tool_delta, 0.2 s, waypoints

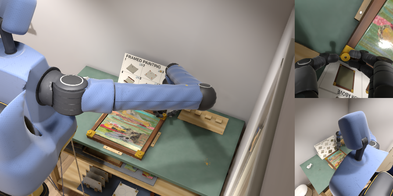R 184 1524 1415, 0 100 -1, -100 0 -1, 25, tips 0 -25 158, 15 23 160, -15 23 160. Base. Camera 1571, 3 70 72, 100 -5 0

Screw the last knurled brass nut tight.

R499501500500500450499t500501500i500500500m500500500 B500500500
